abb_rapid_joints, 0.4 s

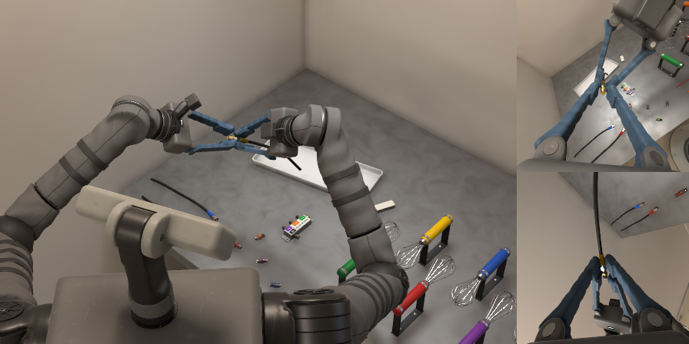R joints 44 26 -17 102 -146 96 86, 658 -129 279, 53 65 -55, -77 9 -64, 10. L joints 67 18 -53 90 90 -71 163, 648 -98 297, 37 -75 -55, -89 -11 -45, 17. Camera -781 -170 1515, 73 0 -68, -3 -100 -4
T_ROB_R: MoveAbsJ [44.3,26.0,-16.6,102.1,-145.8,96.1,85.7], vmax, fine, tool0;
T_ROB_R: g_MoveTo 9.9;
T_ROB_L: MoveAbsJ [67.0,18.2,-53.2,90.4,89.6,-71.5,163.0], vmax, fine, tool0;
T_ROB_L: g_MoveTo 17.0;

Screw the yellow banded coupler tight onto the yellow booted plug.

T_ROB_R: g_MoveTo 0.0;
T_ROB_L: MoveAbsJ [66.8,18.1,-52.9,90.2,90.0,-71.4,136.4], vmax, fine, tool0;
T_ROB_L: g_MoveTo 0.0;
